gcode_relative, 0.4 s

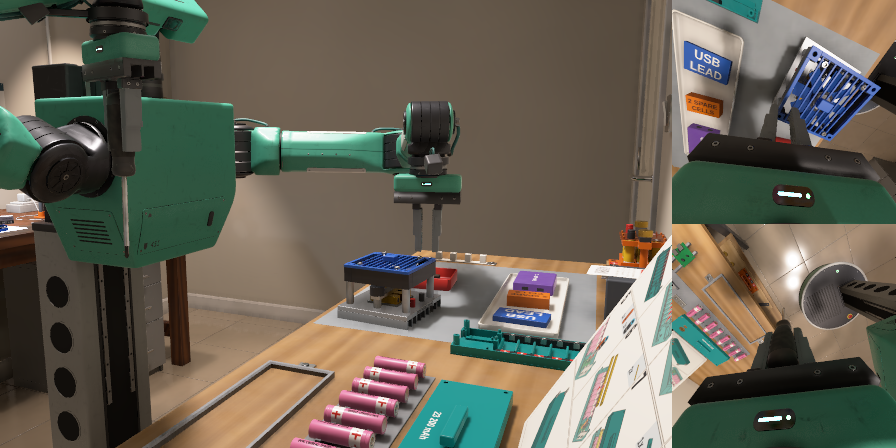R 333 -327 304, -1 -1 -100, -95 32 1, 29. L 588 97 121, 0 0 -100, -98 -20 0, 18. Base. Camera 877 -852 309, -43 89 -15, 90 44 -1

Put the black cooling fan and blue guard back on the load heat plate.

T1 G91 G1 X0.0 Y0.0 Z0.0 A0.0 B0.0 C0.0 S0.0
T2 G91 G1 X-9.2 Y10.4 Z2.9 A0.1 B-0.1 C40.1 S17.6
